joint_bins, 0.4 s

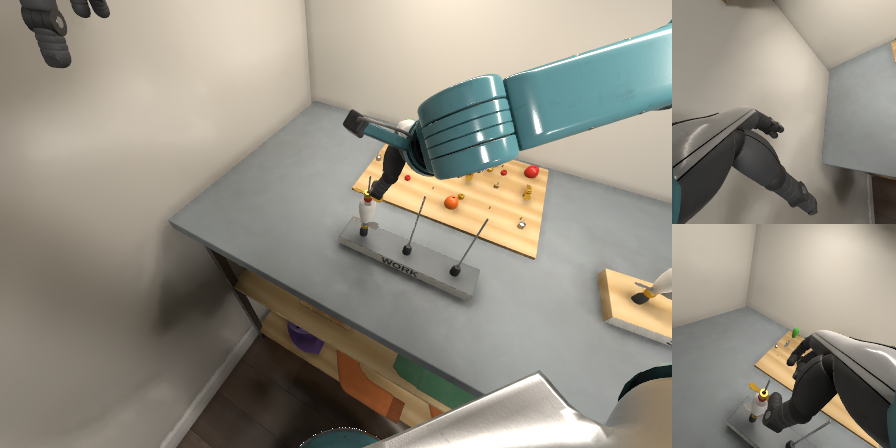R joints 121 54 -110 141 53 -90 137, 463 -207 1021, 29 25 -92, 75 -66 6, 30, tips 16 16 109, 16 79 109, 6 43 71. L joints 119 19 -63 93 70 -115 58, 500 92 1245, 3 14 -99, -100 6 -2, 96, tips 15 12 123, 21 -106 124, 4 -106 125. Torso joints 275. Base. Head -19 50. Camera 153 -25 1324, 60 -21 -77, -33 -95 0

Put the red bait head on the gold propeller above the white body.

133 173 113 116 118 135 108 86 128 128 128 128 128 128 128 128 128 129 128 128 128 128 128 128 255 128 128 128 128 128 128 128 128 128 127 128 128 128 128 128
